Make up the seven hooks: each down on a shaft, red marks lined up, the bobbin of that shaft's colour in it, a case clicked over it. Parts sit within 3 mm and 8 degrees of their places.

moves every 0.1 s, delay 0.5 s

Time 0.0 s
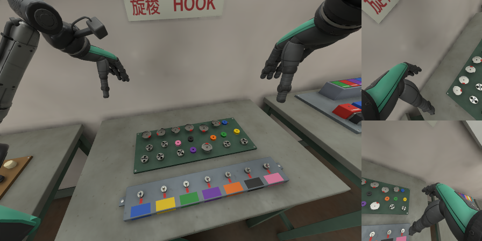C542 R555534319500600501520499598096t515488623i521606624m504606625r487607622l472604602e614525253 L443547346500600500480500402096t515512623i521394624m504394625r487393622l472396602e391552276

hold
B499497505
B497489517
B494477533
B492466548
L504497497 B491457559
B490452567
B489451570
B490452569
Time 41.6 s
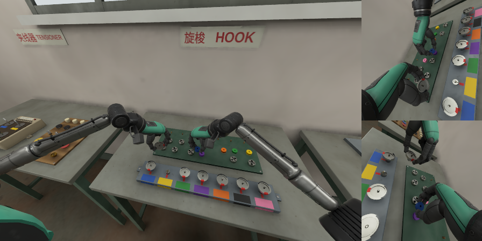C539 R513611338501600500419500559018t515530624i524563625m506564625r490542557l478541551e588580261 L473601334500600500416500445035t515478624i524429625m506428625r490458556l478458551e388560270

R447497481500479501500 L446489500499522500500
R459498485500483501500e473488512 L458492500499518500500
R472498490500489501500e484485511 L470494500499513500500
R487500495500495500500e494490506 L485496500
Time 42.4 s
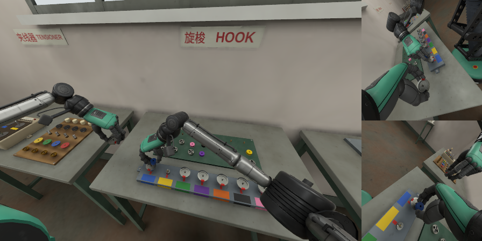C539 R469609321500600500400500501018t515530624i524563625m506564625r490542556l478542551e560575274 L428592333501600501400501508035t515478624i524429625m506428625r490458556l478458551e379542259

hold
hold
R500502500
R501504501e503497502
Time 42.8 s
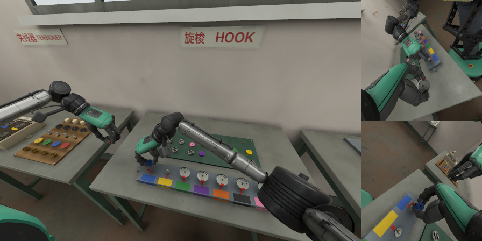C539 R466609320500600500400500498018t515530624i524563625m506564625r490542556l478542551e558573275 L425591333500600500401500512035t515478624i524429625m506428625r490458556l478458551e379543260

R500506500e504496502
R500506501e504496502
R500504500
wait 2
R500501500t501508498i499495499m500495499r500501500
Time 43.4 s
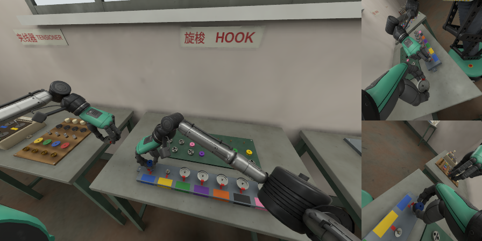C539 R467610320500600500400500498018t515530624i524563625m506564625r490542556l478542551e558573275 L425591333500600500401500512035t515478624i524429625m506428625r490458556l478458551e379543260

R500502500t500503500i500498500m500498500
R500502499t500499500i500501500m500501500r500499500
Rt500499500r500499500
Rt500499500i500502500m500502500
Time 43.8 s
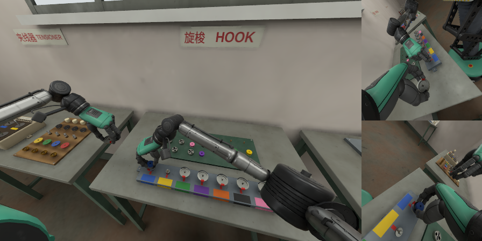C539 R467611320500600500400500498018t515530624i524563625m506564625r490542556l478542551e559572276 L425591333500600500401500512035t515478624i524429625m506428625r490458556l478458551e379543260

R500499500t500498500i500503500m500503500
R500495500t500495500i500505500m500505500r500500501l500499501
R502491501i500505500r500498503l501497503 L502500499500501500500
R511491506500502500500i500504500r500499506l500499504 L511503496500506500500
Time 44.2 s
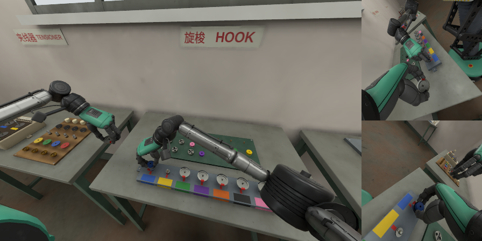C539 R467612320500600500400500498020t515529624i524563625m506564625r490542556l478542551e559572276 L425591333500600500401500512035t515478624i524429625m506428625r490458556l478458551e379543260

R523494513500506500500l500499503 L522506493500512500500
R537497521500509500500r500500503l500500505 L535509490500519500500
R546499525500511500500r500500502 L544511487500524500500e516525521
R549503527500512500500r500500502l501500504 L548513485500526500500t500488497i500505499m500507498r499499500
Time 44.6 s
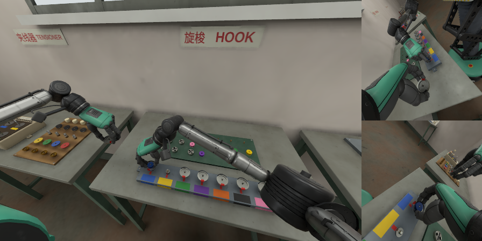C539 R467611320500600500400500498026t514526624i524567625m506568625r490542556l478542551e559572276 L425591333500600500401500512035t515478624i524429625m506428625r490458556l478458551e379543260

R549505528500512500500r500500502 L549513485500526500500
R549506528500512500500m501501500r500500502 L548514485500526500500
R549506528500512500500r500500502 L548513485500526500500
R549506528500512500500 L548513485500526500500
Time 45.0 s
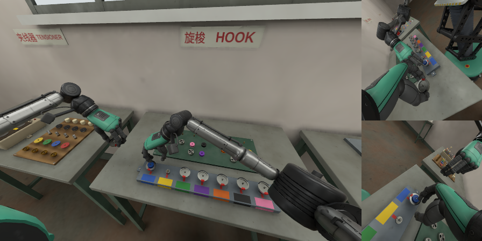C539 R475609325500600500400500506032t514523624i524570625m506570625r490541562l478539556e565571276 L434594331500600500404500528035t515478624i524429625m506428625r490458556l478458551e382549264

R549506527500512500500e517495496 L548513485500526500500
R547505526500512500500 L546512486500525500500e535510524
R544504525501511499500 L542512487500523500500e532502523
R534504519501509499500 L533513490500518499500e525498518
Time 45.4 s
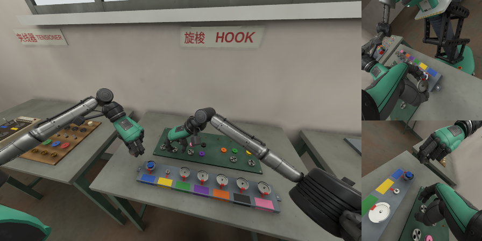C539 R496610337500600500403500523032t514523624i524570625m506570625r490540565l479539559e576571273 L454600325500600500421500562035t515478624i524429625m506428625r490457556l478458551e392560275

R523503513500506500500 L523514492500512499500e517498512
R511501506500503500500 L511509496500506499500e508498506
R503500502
L499499500500500500500
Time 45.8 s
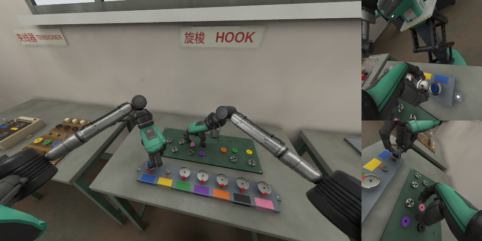C539 R516613349499600499408500540033t514523624i524570625m507571625r490540566l479539560e583570271 L474605319500600500450500587035t515478624i524429625m506428625r489457556l478458551e406568285

Lt502488498
hold
hold
L500500499
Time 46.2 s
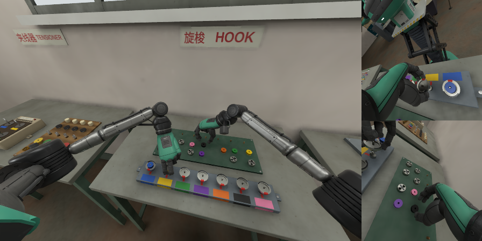C539 R527614355499600500412500548033t514523624i524570625m507571625r490540566l479539560e585569271 L484611316500600500468500595035t515478624i524429625m506428625r489457556l478458551e414567291

hold
hold
hold
R500516499 L500502499500498500500
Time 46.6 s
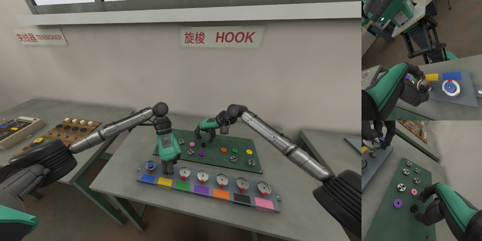C539 R527614356500600500412500548033t514523624i524570625m507571625r490540566l479539560e585569271 L484611316500600500468500595035t515478624i524429625m506428625r489457556l478458551e414567291

R500529499 L499504499500497500500
R499524499 L499507499
R499508500 L500507500500499500500
L500505499
Rt501500500
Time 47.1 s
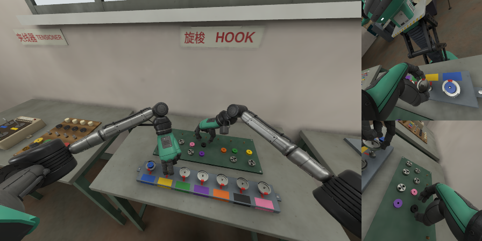C539 R527614356500600500412500548033t514523624i524570625m507571625r490540566l479539560e585569271 L484611316500600500468500595035t516478624i524429625m506428625r489457556l478458551e414567291

hold
L500499500
Rt501503500i500498500m500497500 L500500500t500490498i499503499m500505499
R500500500500499500500t500508500i500492500m500492500 L500503500t500497500i500501500m500502500
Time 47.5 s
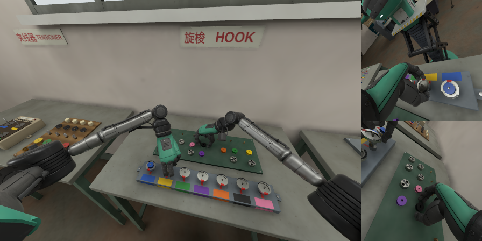C539 R527623355500600500412500548033t514523624i524570625m507571625r490540566l479539560e583572270 L484613315500600500465500594035t516478624i524429625m506428625r489457556l478458551e414568290

R500500500500498500500t500512500i500489500m500488500 L500506500t500501500i500499500m500499500
Rt500506500i500494500m500495500 L500505500t500501500i500499500m500499500
Rt500504499i500500499m499499499r500500499l500500499 Lt500502500i500498500m500498500
Rt501509497i499500499m499497498r500500497l500500497 Lt500502500i500497500m500498500
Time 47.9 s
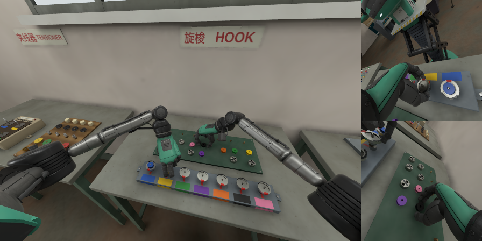C539 R527623355500600500412500548033t515523624i524570625m507571625r490540566l479539560e583572270 L484614315500600500465500594035t516479624i524429625m506428625r489457556l478458551e414568290

R500498500t501512496i499497499m499495497 L500498500t500503500i500497500m500497500
R500486500i499496499r500500497 L500488500i500497500r500501502l500501501
R501475498500499500500t500511497i499493498m500492497r500500497l501501498 L501479501500499500500r500502503l501502503
R506477488500496500500t500510497l501501498 L509482505500495500500r501503504l501503504
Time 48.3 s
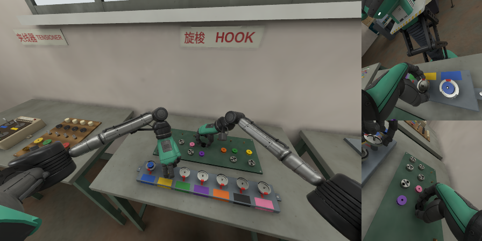C539 R527622355500600500412500547019t515529625i524562626m507564626r490540566l479539560e583571270 L484616315500600500465500594038t515480624i524428625m506426626r489457556l478458551e414569290

R512485476500494500500r500500497l501501498 L518490510500490500500r500501506l501501505
R520489462500490500500i499495499l500500498 L528496517500484500500i499499500
R525488452500487500500t500512497r500501497l500500498e539500470 L535499522500479500500r500500504l500500503
R528488447499486500500 L538500524500478500500
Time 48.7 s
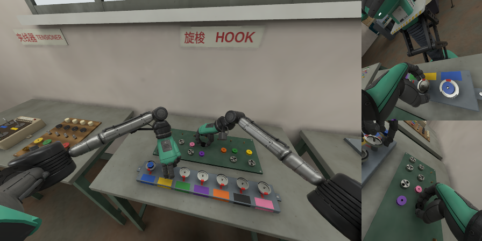C539 R527621355500600500412500547018t516531624i523564625m506565625r490540563l479539557e583571270 L484614315500600500465500594044t515483624i524424625m506423626r490457557l478458551e414568290

R527488446499486500500r500501498l500501498 L539500523501478500500r500500502l500500502
R527492446499485500500 L538504524501477500500
R527496447499485500500t499511497r499501499 L538508524501477499500
R526499449499486501500 L537511523501478499500
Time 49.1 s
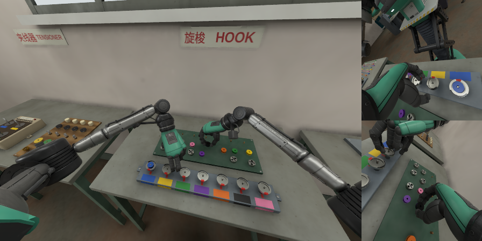C539 R531613346500600501408500539018t516530624i523563625m506564625r490540560l479541554e593571265 L491609320500600500453500588045t515484624i524423625m506423626r490460563l479461557e418568293

R524499453499487501500 L534511521501480499500
R519500463499490500500r500501499 L527508517501484500500
R512500474499493500500 L518505512501489500500
R506500487499496500500 L509503506501494499500
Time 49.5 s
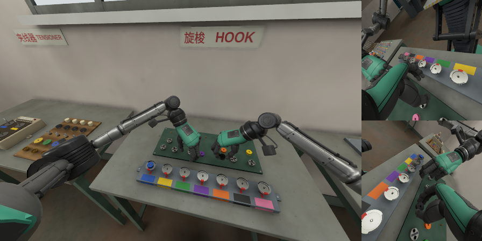C539 R543609324501600501402500520018t515531624i523563625m506564625r491541557l479541552e608569250 L507610330499600499427500568046t515484624i523423625m506423626r490460566l478461559e429568297

R502500496
hold
hold
L500500500
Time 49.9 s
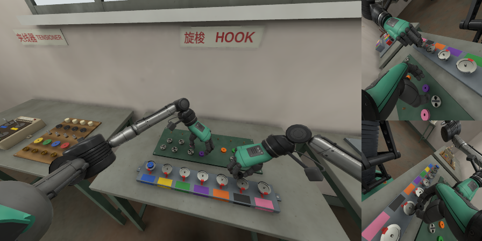C539 R553608305500600501400500502018t515530624i523563625m506564625r490542557l478541552e618566235 L520614339500600499411500545046t515484624i523423625m506423626r490460566l478461559e439569299

hold
hold
R500502499 L500502500t500497500i500502500m500504499
R500505499 L500506499t500495500i500504500m500506499e499499500
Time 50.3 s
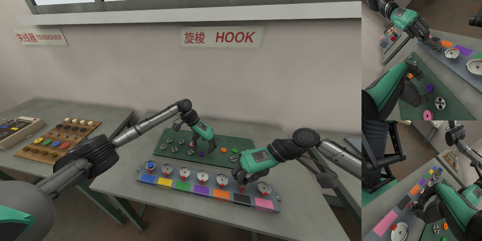C539 R555608302500600500400500498018t514530624i523563625m506564625r490543556l478541551e619565233 L523614341501600500409501540046t515484624i523423625m506423626r490460566l478461559e440570298

R500507499 L500513499i500504500m500505500
R500506500 L499517500t500496500i500504500
R500504500 L499518500t500498500i500501500
L500513500t500494499i500502500m500503499r500500499l501500499
L500507500t499500500i500499500m500501500r500500501l501500500
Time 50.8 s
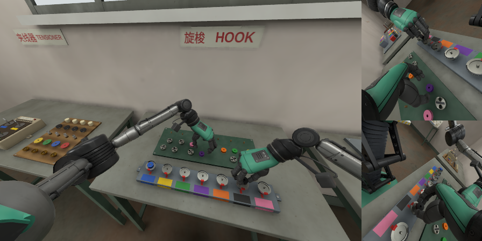C539 R555609302500600500400500498018t514530624i523563625m506564625r490543556l478541551e619565233 L523615341501600500409501540045t515483624i523423625m506424625r490460566l478461559e440570298

Lt500496499i500502500m500503499r500500499
Lt500502500m500499500r500500501
hold
R500500500t500509498i500497499m500495499 Lt500500501i500501501m500502501
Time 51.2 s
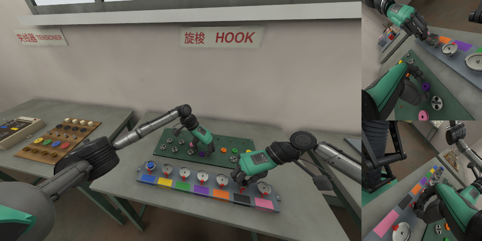C539 R555611302500600500400500498018t514530624i523563625m506564625r490543556l478541551e619566233 L523621341501600500409501541035t515478624i523428625m506429625r490460566l478461559e441571298

R500501500t500503500i500499500m500498500 L500499500500501501500t500493501i500507501m500508501
R500502500t500499500i500501500m500501500 L500499499500502500500t500489500i500512500m500512500
R500502500t500499500i500501500 L501500499500502500500t500489500i500508500m500506500
Rt500498499i500502500m500502499 L500500500t500499499i500503499m500502499
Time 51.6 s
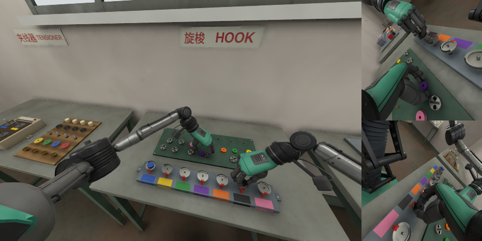C539 R555611302500600500400500498018t514530624i523563625m506564625r490543556l478541551e619566233 L523623341501600500409501541031t515476624i523429625m506430625r490460566l479461559e441572297

Rt500498500i500503500m500502500 Lt500494498i500503498m500503498r500500499
R500499499t500495500i500506500m500505500r500499501l500499501 L499498500t501490496i499506497m500506497r500500497l500500497
R500495499r500497503l500499504 L500487500t501485496i499507498m500506497
R501491502500501500500r500498506l500499503 L500475498t501486496r500500497
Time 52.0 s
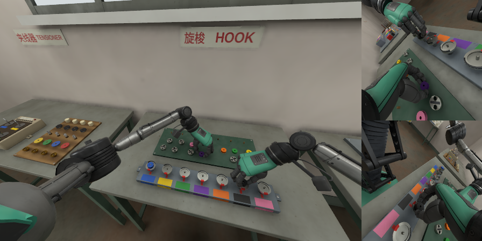C539 R555612302500600500400500498021t514529625i523563625m506565626r490543556l478541551e619566233 L523623341500600500409500542019t515471625i524437626m506437626r490460566l479461559e441572298

R507491512500508500500t501498500l501498504 L499475491r500500497l501499498
R514494523500517500500t501499500i500501500r500500503l501498503 L498482482m499506498l501499498
R523497537500527500500r500500502l501499503 L496483471500499500500r500500497l501499498
R529500546500534500500r500500502e500496506 L496482464l500500498
